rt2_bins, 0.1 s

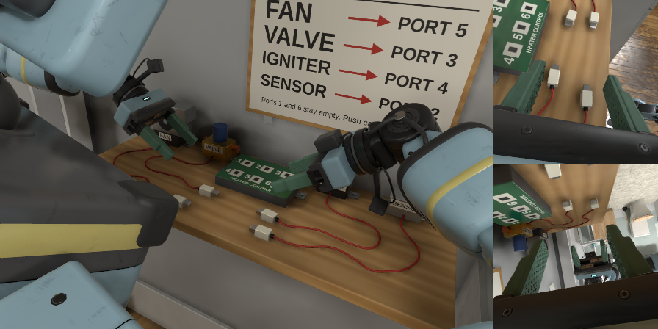R 517 -76 117, -19 80 -57, -97 -23 -1, 64. L 461 146 113, 19 -80 -57, -97 -23 0, 64. Base. Camera 63 -359 433, 67 56 -49, 66 -75 5

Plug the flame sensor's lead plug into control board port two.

0 121 129 122 128 128 128 178 128 128 128 128 128 128 107 128 128 128
